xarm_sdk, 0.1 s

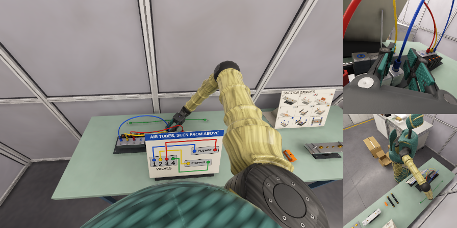R 614 -315 91, -40 92 -5, 92 40 0, 31. Base. Head -30 46. Camera 120 -41 834, 60 -35 -72, -50 -87 0
arm.set_servo_cartesian([614.2, -315.5, 91.3, -178.3, -87.1, 111.9])
arm.set_gripper_position(232)
base.move(0.0, 0.0, 0.0)
head.move(-30.1, 46.0)

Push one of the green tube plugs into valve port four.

arm.set_servo_cartesian([616.4, -320.8, 92.8, -178.8, -84.6, 112.4])
